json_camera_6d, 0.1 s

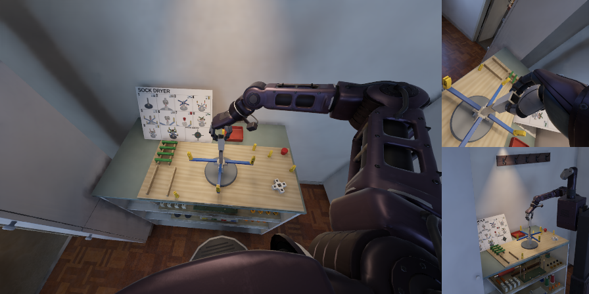R 1 -35 548, 0 60 80, -100 -7 5, 19, tips 13 23 104, 20 55 105, 6 54 105, -8 34 48, -18 34 43. Base. Camera 708, 0 -60 -80
{"arm": {"position": [0.001, -0.035, 0.548], "rotation": [-0.080, 0.801, -0.594, -0.997, -0.066, 0.045], "gripper": 0.019, "thumb": [0.013, 0.023, 0.104], "index": [0.020, 0.055, 0.105], "middle": [0.006, 0.054, 0.105], "ring": [-0.008, 0.034, 0.048], "little": [-0.018, 0.034, 0.043]}, "base": [0.000, 0.000, 0.000]}

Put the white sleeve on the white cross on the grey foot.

{"arm": {"position": [0.001, -0.032, 0.552], "rotation": [-0.071, 0.801, -0.595, -0.997, -0.060, 0.039], "gripper": 0.004, "thumb": [0.014, 0.041, 0.099], "index": [0.019, 0.046, 0.102], "middle": [0.005, 0.044, 0.102], "ring": [-0.008, 0.034, 0.048], "little": [-0.018, 0.034, 0.043]}, "base": [0.000, 0.000, 0.000]}
